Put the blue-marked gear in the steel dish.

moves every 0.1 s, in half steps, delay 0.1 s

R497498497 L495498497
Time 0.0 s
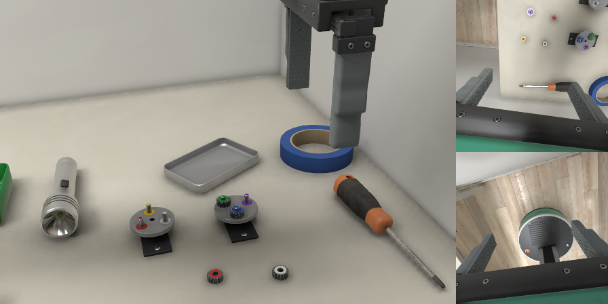C529 R574523222500600500516500401110e556483132 L519546347500600500483500598110e426500351

L494498500500504500500
L493502504500508500500e499490498
L488506509500516500500e490476494
L483510515500524500495e486474493
L480512520502530499500
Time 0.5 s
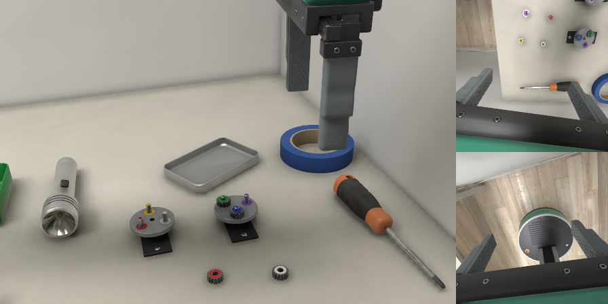C529 R574523222500600500516500401110e556483132 L517547349500600499494501600105e424496350

L479516522502534499496
L479518522500536500500
R499498498 L479518522500536500495
L481518522500536500500
L480518520500538500496
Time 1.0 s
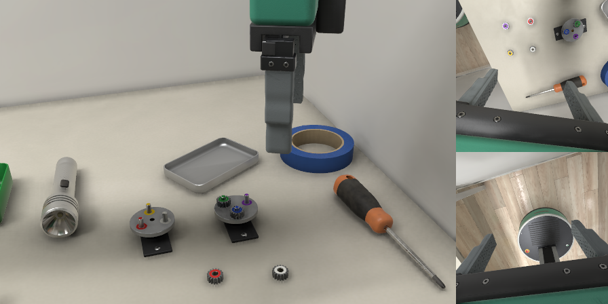C529 R574523222500600500516500401110e556483132 L512552356500600500527500596096e419492348

L480520520500538500500
L481520522500536500495
L483520521502536499500
L482520519502536499496
L482522519500536500500
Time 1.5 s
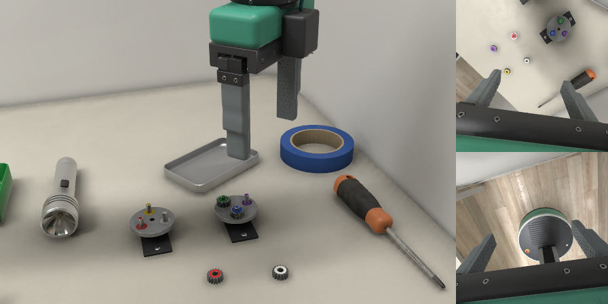C529 R574523222500600500516500401110e556483132 L508558362500600500556500583083e417490347

L482522519500536500495
L484524517500536500500
L484524517500536500495
L484524517502536499500
L484526517501536498497
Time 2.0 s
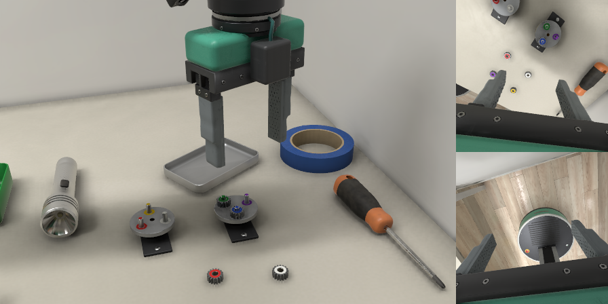C529 R574523222500600500516500401110e556483132 L504565367500600500580500559073e415490346

L486532516499530498500
L484542519500522500500
L484542517500512500500
L487534512
L493520506
